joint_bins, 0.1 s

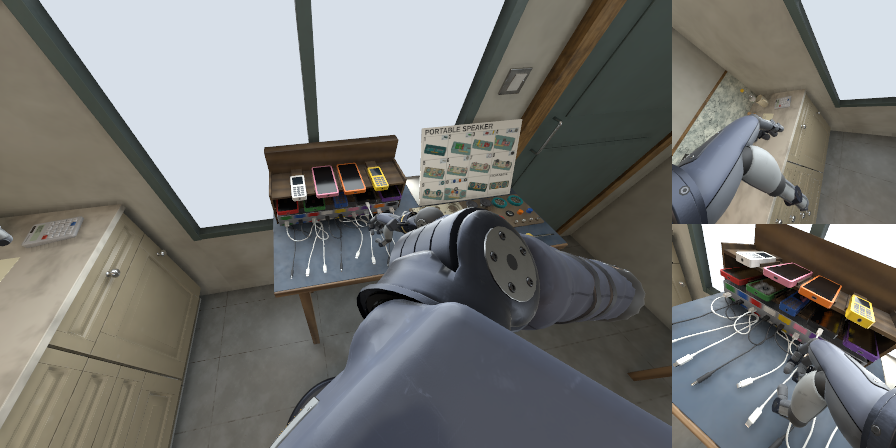R joints -59 38 38 111 65 -30 16, 278 -511 62, 20 28 -94, 87 -50 3, 8, tips 17 31 106, 18 64 108, 6 44 74, -10 40 66, -21 39 59. L joints 84 15 -50 88 46 -108 51, 608 60 454, 0 0 -100, -100 0 0, 96, tips 15 12 123, 21 -106 124, 4 -106 125, -13 -107 122, -28 -104 102. Torso joints 843. Base. Head -53 50. Camera 97 -62 691, 39 -51 -76, -79 -61 0

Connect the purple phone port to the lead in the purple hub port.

137 127 128 118 157 111 81 22 128 128 128 128 128 128 128 128 128 128 128 128 128 128 128 127 128 128 129 128 128 128 255 128 128 128 128 128 128 128 128 128 128 128 128 128 128 128 130 128 128 128 128 128
